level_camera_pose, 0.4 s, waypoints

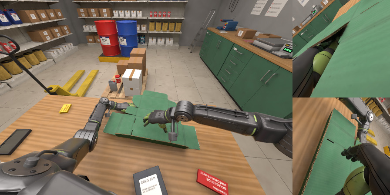R 49 496 302, 3 99 12, -93 -1 36, 96, tips 15 -12 123, 21 106 124, 4 106 125, -13 107 121, -28 104 102. L -133 656 515, 33 94 5, -92 33 -22, 29, tips 56 -104 74, 27 -141 100, 5 -154 102, -18 -143 101, -40 -121 88. Base. Head 19 42. Camera 1420, 0 67 74, 100 0 0
R512624325503599512407499536096t500500500i500500500m500500500r500500500l500500500 L467664379533594505408533478029t500500500i500500500m500500500r500500500l500500500 B500500500 E500500

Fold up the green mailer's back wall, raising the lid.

R510637325504597524402499520096l500499500 L467664378533594505408533478028i500499498r499496495l500500499
